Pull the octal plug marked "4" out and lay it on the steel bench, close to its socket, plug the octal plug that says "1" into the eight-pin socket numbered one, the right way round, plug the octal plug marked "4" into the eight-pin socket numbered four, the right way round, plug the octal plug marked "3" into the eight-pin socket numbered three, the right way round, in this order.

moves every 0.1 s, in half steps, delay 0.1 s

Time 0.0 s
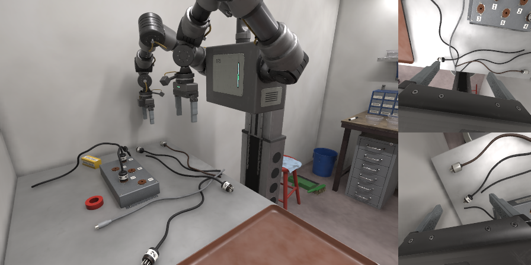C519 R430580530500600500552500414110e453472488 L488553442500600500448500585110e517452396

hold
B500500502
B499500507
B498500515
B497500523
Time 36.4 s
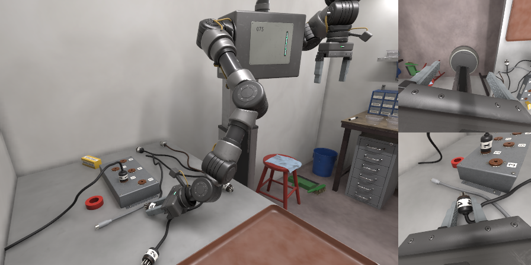C519 R458619398414547521522497597031e542533419 L619523448500600500407500464110e669422467

hold
hold
hold
R498506499500500500490
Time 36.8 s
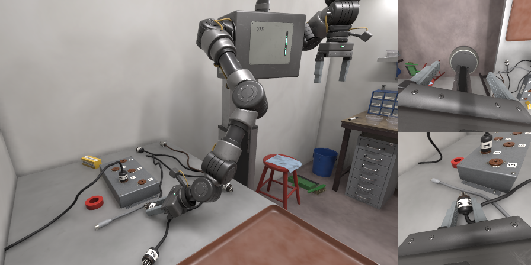C519 R458619398414547521522497597031e542533419 L619523448500600500407500464110e669422467

R498506499500500500490
R498500499498500499490
R498490499
R500470500
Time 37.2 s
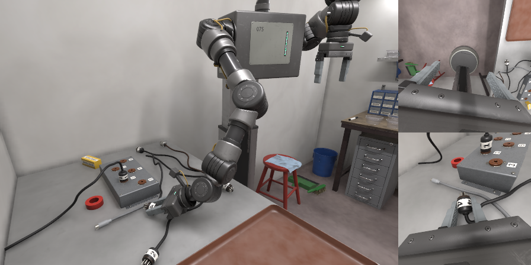C519 R458619398414547521522497597030e542533419 L619523447500600500407500464110e669422467

R501452498
R503442499
R502442501
R502456501
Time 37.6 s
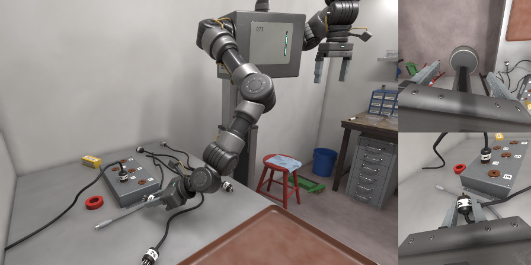C519 R458610398414547521522497597030e547528417 L619523447500600500407500464110e669422467

R498472499502500501500
R498488499
hold
hold
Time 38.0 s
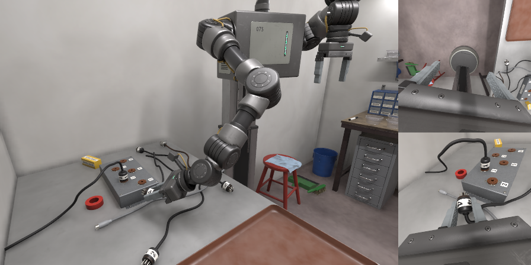C519 R458605398414547521522497597030e550524416 L618523447500600500407500464110e669422467

hold
R501486506499500494500
R501470510497500486500
R500444519492500474500
R501422529491502466500
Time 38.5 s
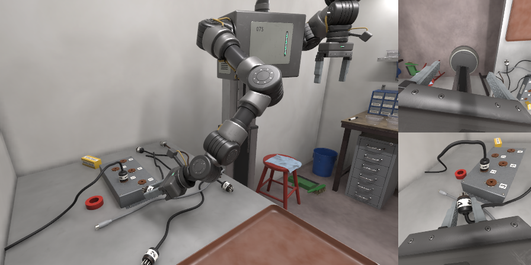C519 R458602398416550520522497598030e552520415 L618523447500600500407500464110e669422467

R501404536489502458500
R499402539488502455500
R495412546488502455500
R488428554490502456500
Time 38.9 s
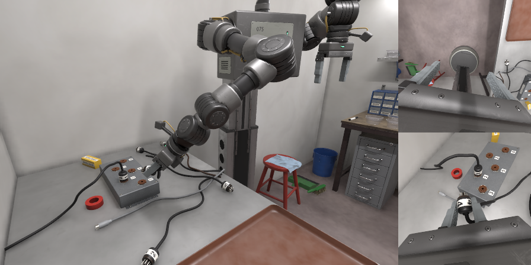C519 R458585405432572516521499598030e555499408 L619523447500600500407500464110e669422467

R478450566490502456500
R468466579490502456500e354416447
R460484591489502458500e313430457
R454498596489502458500e282442476
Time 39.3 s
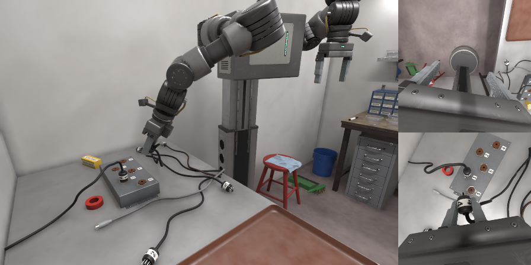C519 R455574417457590510522500598030e536480398 L619523447500600500407500464110e669422467

R449502598489504458500e256452502
R444502595489502458500e247460536
R439502591490502459500e259468567
R434502588490500459500e282484591
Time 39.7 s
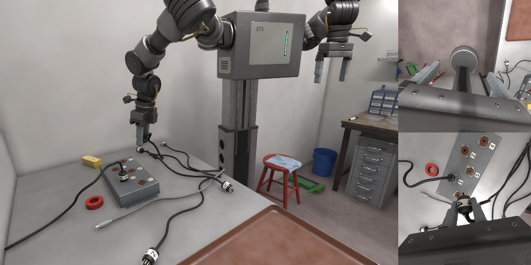C519 R445573436485599503524501597030e491469398 L618523447500600500407500464110e669422467

R430500583490502459500e312502602
R429500581489502460500e338518614
R430510574489502460500e356526622
R435524568489500458500
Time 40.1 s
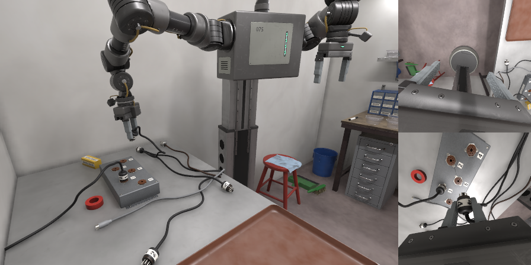C519 R431574453513599496526501597030e452469417 L618523447500600500407500464110e669423468

R442544556490500459500
R447562547490502459500
R457572532490502463500
R462576523491502466500
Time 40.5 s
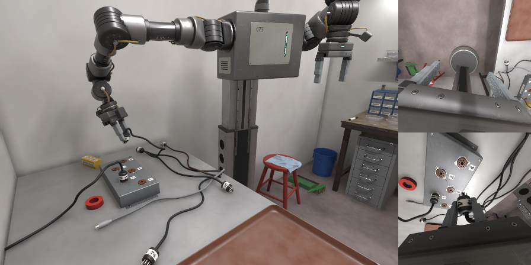C519 R420582464541590489527500596030e428478446 L618523447500600500407500464110e669422468

R471572517492502471500
R477562514494500480500
R486544508497500489500
R494526501
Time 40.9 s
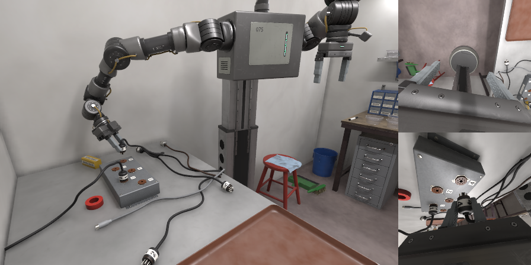C519 R413596468559579483527500596030e420496479 L618523448500600500407500464110e669422468

R501512498
hold
R500500500
hold
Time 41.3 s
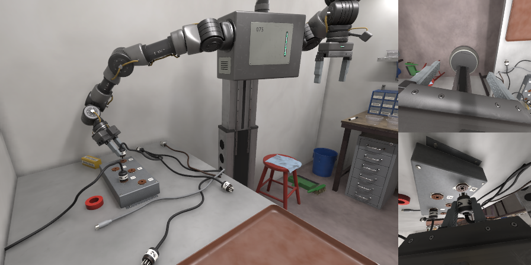C519 R413600468561578483528500596030e421502484 L619523447500600500407500464110e669422468

hold
hold
hold
hold
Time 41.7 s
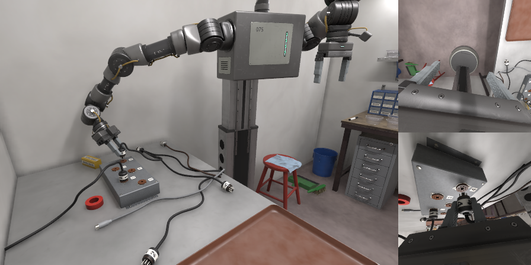C519 R413600469561578483528500596030e421502484 L618523447500600500407500464110e669422468

hold
hold
hold
R502506501
R504512500497500501500
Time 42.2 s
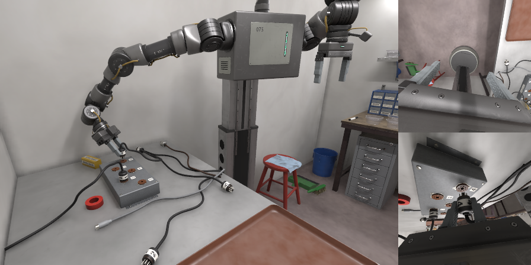C519 R413600468561578483528499596030e421502484 L618523447500600500407500464110e669422468

R504514500
R502512501
R500510500
R500510500
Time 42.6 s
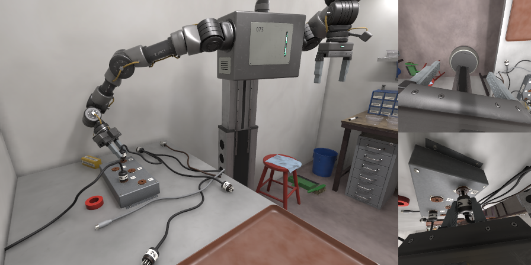C519 R413603469560578482528501596030e421504485 L618523447500600500407500464110e669422468

R500510500
R503510499
R503510499
R502510501
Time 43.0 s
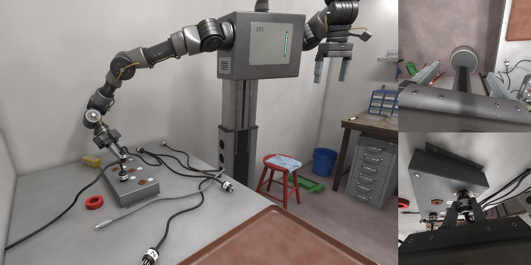C519 R413604469560578482528501596030e422505485 L618523447500600500407500464110e669422468

R502510501
hold
hold
hold
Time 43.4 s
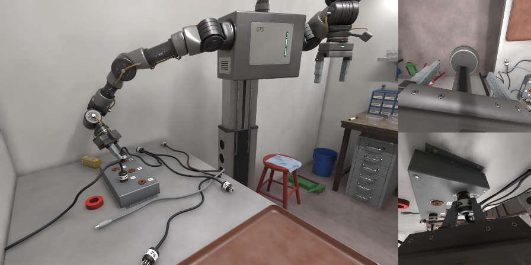C519 R413605469560578482528501596030e422507486 L619523447500600500407500464110e669422468

hold
R502510501
R502514501
R502518501
R502520501502498501500
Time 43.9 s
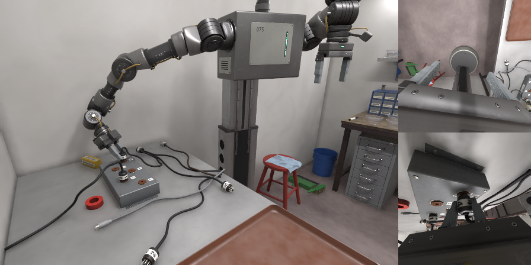C519 R413605469560578482528501596030e422508487 L619523447500600500407500464110e669422468

R502522501
R502522501
R500524500
hold
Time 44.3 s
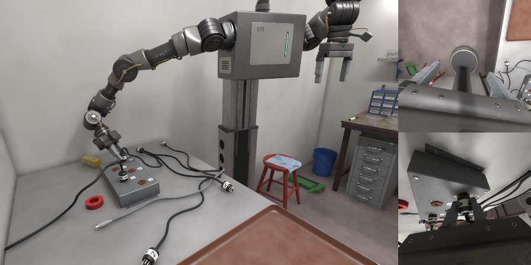C519 R413606469560578482527501596030e423509487 L619523448500600500407500464110e669423468

R500514500
R502506501
R502502501
R502496501
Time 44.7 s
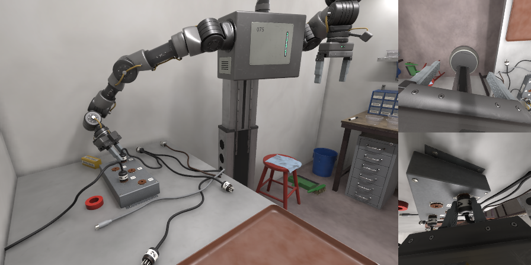C519 R413607469561578483527501596030e423509487 L619523448500600500407500464110e669423468

hold
hold
hold
R502496501500500500522
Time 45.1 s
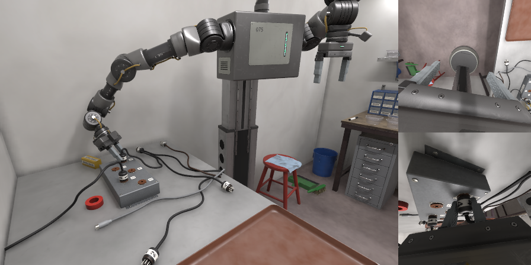C519 R413607469560578483527500596030e422507486 L618523447500600500407500464110e669422468

R502498501
hold
hold
hold
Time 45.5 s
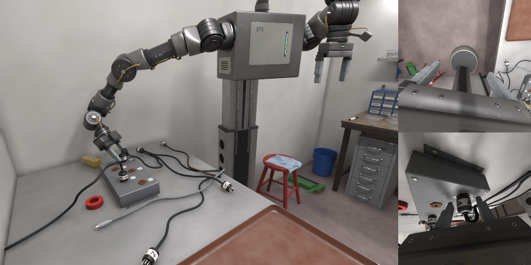C519 R413606469560578483527500596052e422508486 L619523447500600500407500464110e669422468

hold
hold
R500500500
hold
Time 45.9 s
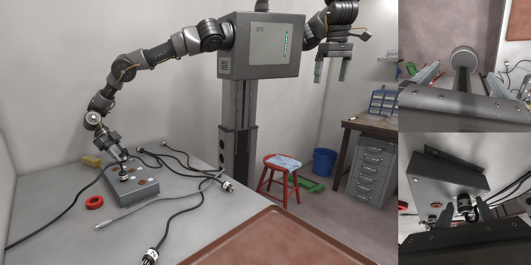C519 R413606469560578483527500596052e422508486 L618523447500600500407500464110e669422468

hold
hold
R494494501
R486486503501500503500
R473474509501500506500
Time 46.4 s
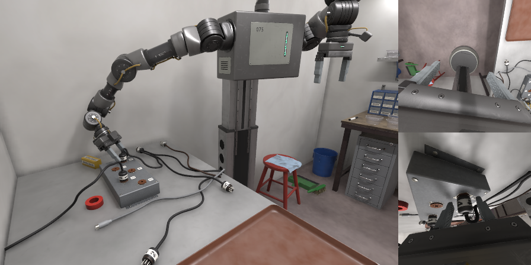C519 R413606469560578483527500596052e422508486 L618523447500600500407500464110e669422468

R464462513502500508500
R461456518503502514500
R464454520507502519500
R477452526512502526500
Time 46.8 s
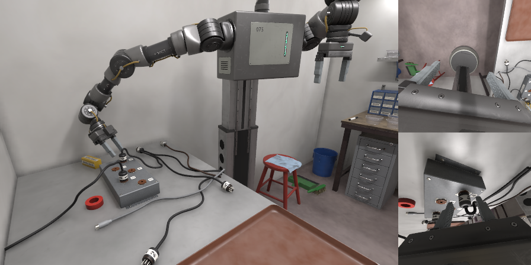C519 R406600471555582484527501596052e421502486 L618523447500600500407500464110e669422468

R491454534516502536500
R504462550519504545500
R517472564523506550500
R527482582524508552500
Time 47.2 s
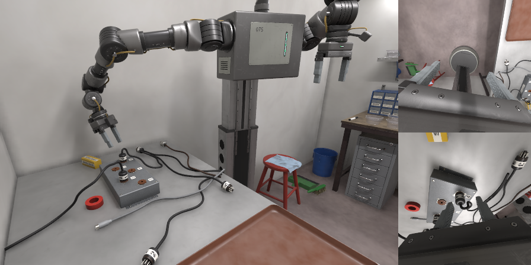C519 R403591478535593491529498596052e421484464 L618523447500600500407500464110e669422468

R532492593526510554500
R535498599526510554500
R538500599525510555500
R536504593523510554500
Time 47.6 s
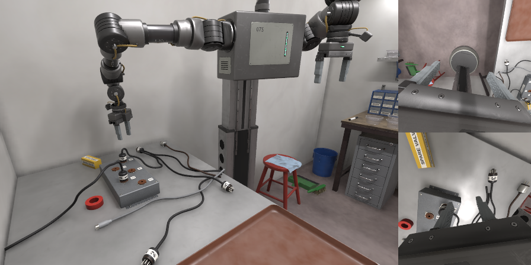C519 R409589495499600507537494593052e427479448 L619523447500600500407500464110e669422468

R534512585523508554500
R525520565521506546500
R520526548517506541500
R511530535515506537500
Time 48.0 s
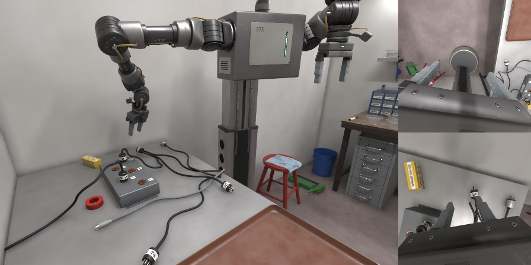C519 R415590512464591523544495590052e425481452 L619523447500600500407500464110e669422468

R509534527512504533500
R505536519510504530500e485570578
R503538514511504528500
R504542509509504527500
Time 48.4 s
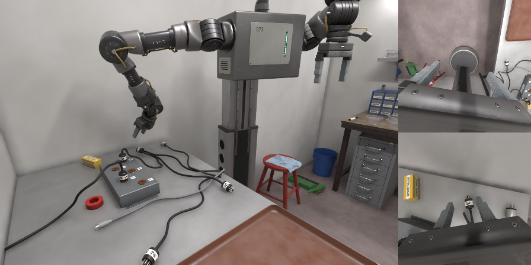C519 R417596518446578531547497588052e421490466 L618523447500600500407500464110e669422468

R504552509509502527500e519624564
R504560509507502523500e533622542
R505556503505502515500e532592520
R504540500e520552510
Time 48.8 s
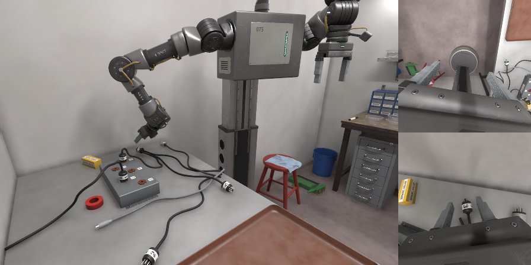C519 R417605520434566536547499588052e424511477 L618523447500600500407500464110e669422468

R503520499e510522504
hold
R500502500
hold
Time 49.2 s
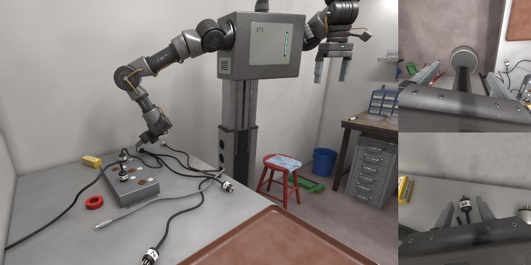C519 R417609520432563538548499588052e427517478 L618523447500600500407500464110e669422468

hold
hold
R500506500499500502490
R497512501
R493522503498500499500
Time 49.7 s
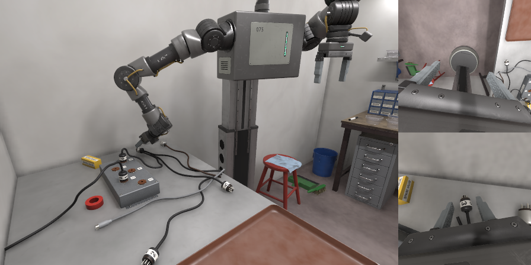C519 R417610520432563538548500588052e427518479 L618523447500600500407500464110e669422468

R491530504
R492534505499500497500
R496530502
R497522501
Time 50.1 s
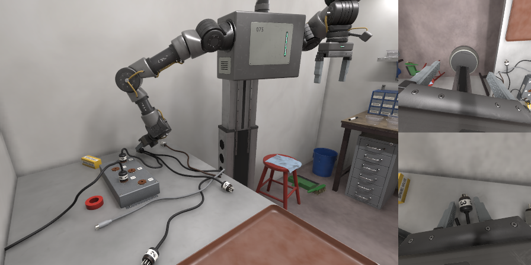C519 R416616521433564537548500588042e428519480 L618523447500600500407500464110e669422468

R500512500
R500506500
hold
hold
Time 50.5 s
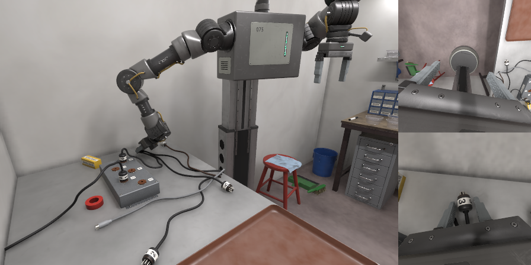C519 R415619521433564537548500588042e428521480 L618523447500600500407500464110e669422468

R503500499498500499460
R503498499498500499460
R500498500500500500460
R500500500500500500464
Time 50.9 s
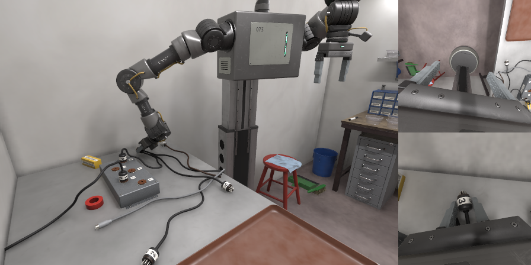C519 R416619521433565537548500588031e428521480 L618523447500600500407500464110e669422468

R500500500
hold
hold
R500492500
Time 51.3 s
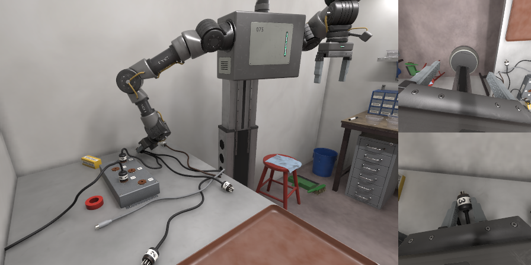C519 R415619521433565537548500588030e428520480 L618523447500600500407500464110e669422468

R500482500
R500466500
R500454500
R499446502
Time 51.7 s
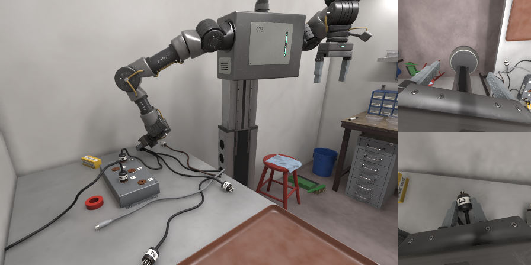C519 R415614521433565537548500588030e427518479 L618523447500600500407500464110e669422468

R499448502
R500460500
R500472500
hold
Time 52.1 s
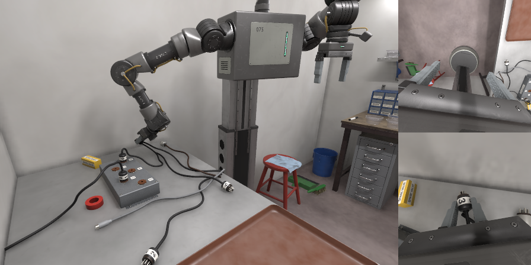C519 R416605521433565537548500588030e425512476 L618523447500600500407500464110e669422468

hold
hold
hold
R503488495503496492500
R505474489505492484500
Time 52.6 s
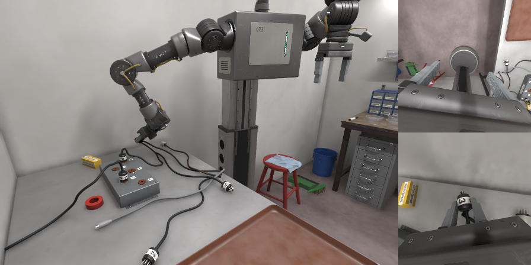C519 R415604521433565537548500588030e425511475 L618523447500600500407500464110e669422468

R507456481505486473500
R513442475507482462500
R516434467507478458500
R519434462507476455500
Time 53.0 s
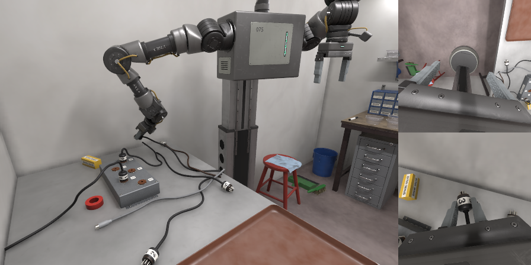C519 R416597518441573534540489591030e422496466 L618523447500600500407500464110e669422468

R519436458506474457500
R520438444506468457500
R522446431509462456500
R527460415514456459500
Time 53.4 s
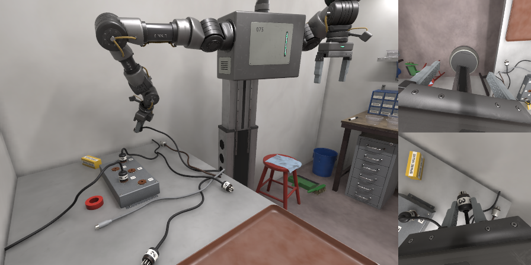C519 R420584510459586529517476595030e427475449 L618523447500600500407500464110e669422468

R530476403516454463500
R532488391517450468500
R534496385518448471500e552448447
R534498385518448471500
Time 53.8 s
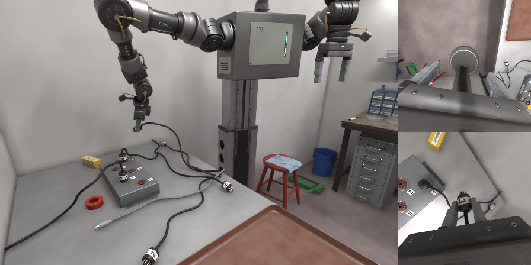C519 R426578491473592528480466592030e437462435 L618523447500600500407500464110e669422468

R532500383518448471500
R531500385516448470500
R533500382516448470500
R534498385513448471500e553480460
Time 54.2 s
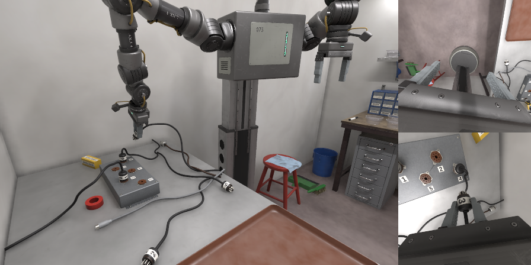C519 R432578468481593531442464573030e448454425 L618523447500600500407500464110e669422468

R534500385513448471500e548488464
R531506390515450469500e560506452
R527516399519454469500e588532430
R525530414525456471500e603568421
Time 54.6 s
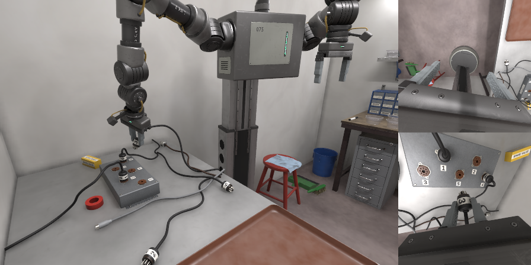C519 R439579445488593535414473543030e459452416 L618523447500600500407500464110e669422468

R523544425530460471500e601592428
R521556440534464472500e592622442
R515562453537470474500e573638463
R512560470533476478500e547626485
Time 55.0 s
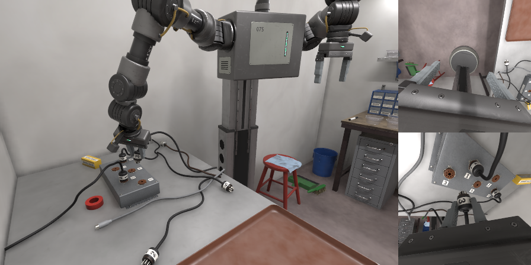C519 R443587429494586551402486513030e479469402 L619523447500600500407500464110e669422467

R506548483522484483500e522600499
R503532492e505560503
R501518498504498498500e498530503
Re502512501
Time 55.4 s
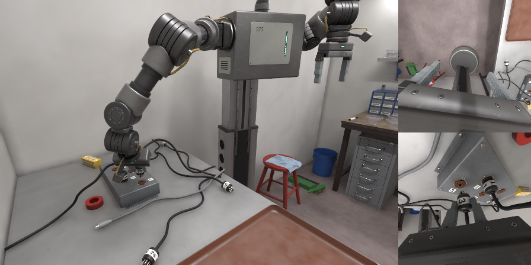C519 R445597424497576565400497499030e485490400 L618523447500600500407500464110e669422467

hold
hold
R500500500
hold
